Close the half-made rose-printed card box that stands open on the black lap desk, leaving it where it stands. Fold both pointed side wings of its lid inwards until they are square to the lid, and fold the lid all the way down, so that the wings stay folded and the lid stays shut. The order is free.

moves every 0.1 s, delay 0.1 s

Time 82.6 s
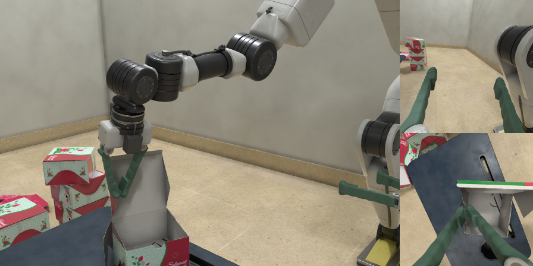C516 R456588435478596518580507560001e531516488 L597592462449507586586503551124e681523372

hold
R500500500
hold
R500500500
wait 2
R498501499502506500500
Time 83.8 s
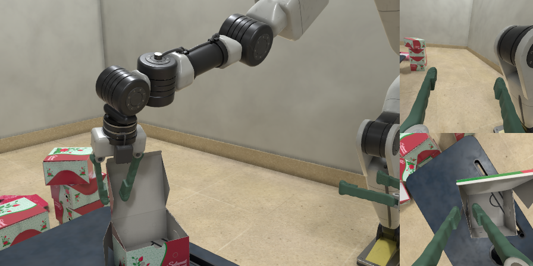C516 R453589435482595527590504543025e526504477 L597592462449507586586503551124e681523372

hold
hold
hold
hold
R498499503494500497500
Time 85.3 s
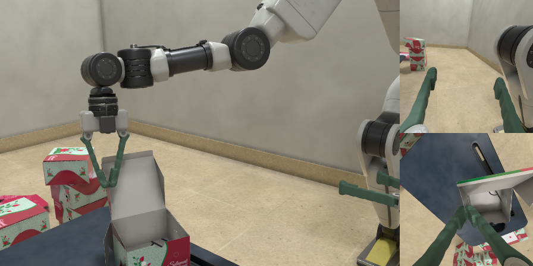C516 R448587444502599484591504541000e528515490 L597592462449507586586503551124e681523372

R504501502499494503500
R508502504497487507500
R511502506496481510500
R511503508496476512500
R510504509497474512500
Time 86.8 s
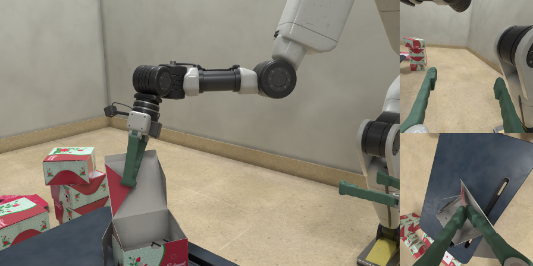C516 R457591455478591465507537593000e550535506 L597592462449507586586503551124e681523372

R500502500
R500502499500501499500
R499500496500508495500
R499497492500516490500
R497495488500524486500
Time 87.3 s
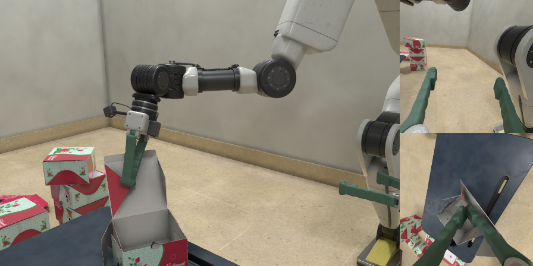C516 R457590454481592467521537591000e548534503 L597592462449507586586503551124e681523372

R494494485501529484500
R491494485502532483500
R490494486503531485500
R493497485508526492500
R497499484514520498500
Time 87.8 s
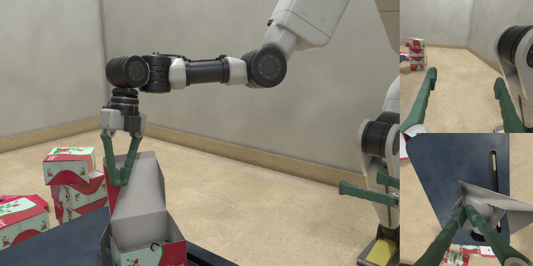C516 R453587446491598481573519565000e538525495 L597592462449507586586503551124e681523372

R499500485517516500500
R501502486517510502500
R503504487517504506500
R505505486518500508500
R506506487518499508500
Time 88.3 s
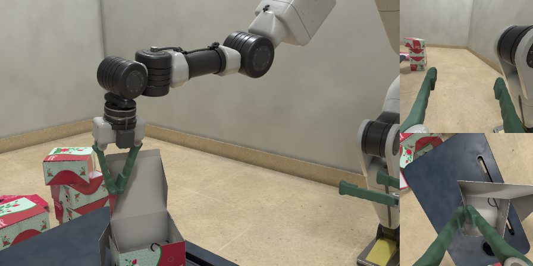C516 R454588438482597517583506556000e529515488 L597592462449507586586503551124e681523372

R504505490514500506500
R503504494509500504500
R502504495507500503500
R503504494507499503500
R503505494506500503500
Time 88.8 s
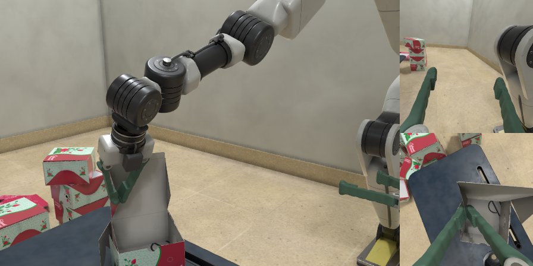C516 R455590434473589536582501557000e528505475 L597592462449507586586503551124e681523372

R503504495506500503500
R501501498505500502520
hold
hold
R500501500500500500500
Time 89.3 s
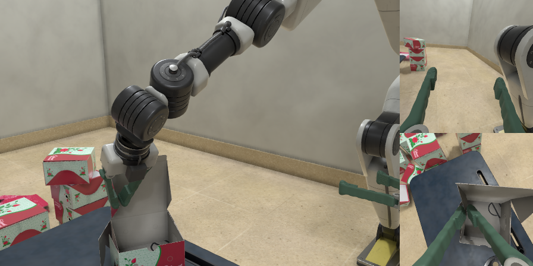C516 R456591434470586542582500557018e530496464 L597592462449507586586503551124e681523372

Re501503501
hold
hold
R500499499
hold
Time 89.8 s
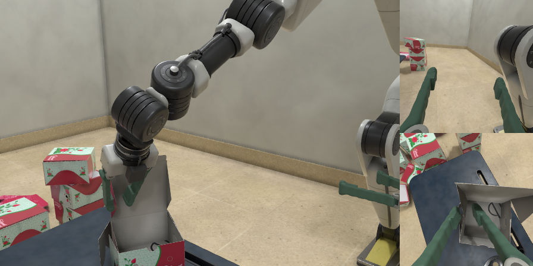C516 R456591433470586542582500557026e530496464 L597592462449507586586503551124e681523372

hold
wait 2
R502494494
R505489489500499500500
R504488491500496500500
R502489499500494500500
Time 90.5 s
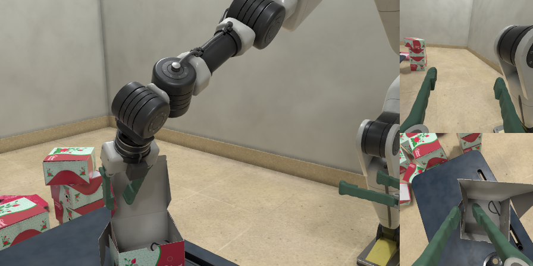C516 R457588430470586542581501558026e530501468 L597592462449507586586503551124e681523372

R500488501499493500500e494520529
R500488501499493500500e494513524
R500489501500493500500e496510519
R501490501500493499500e497510516
R500488501499493499500e497508515
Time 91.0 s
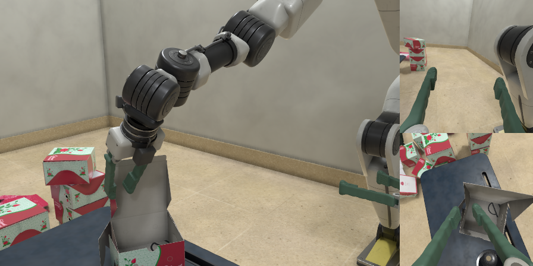C516 R458582430464586537573501569026e528509481 L597592462449507586586503551124e681523372

R500485502499490500474
R498479505499484500500
R498476508498479499500e500517531
R497473509498478500500
R497476513498474500500
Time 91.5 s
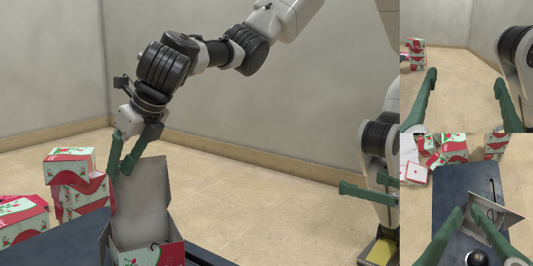C516 R457571433456587522550504586006e528517496 L597592462449507586586503551124e681523372

R499482520498468499500
R501489526497465499500
R502498530497463500500
R503511530497464500500
R503527523498471500500
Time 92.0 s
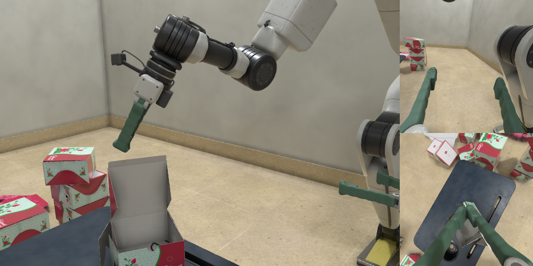C516 R457564445452587487489509599000e539531515 L597592462449507586586503551124e681523372

R502535514499478500500
R501533508499485500500
R501524504498491500500
R501512502499496500500
hold
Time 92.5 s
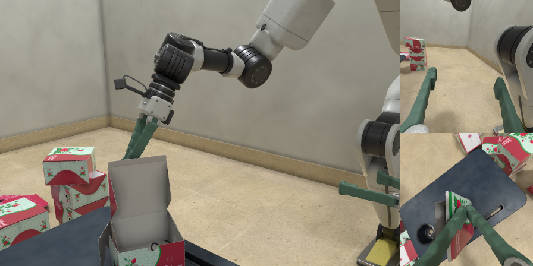C516 R458579452459586471459511590000e537529534 L597592462449507586586503551124e681523372

hold
R503501489500500499500
R507503478e501503483
R510506472500500499500e502503482
R511510470e501502485
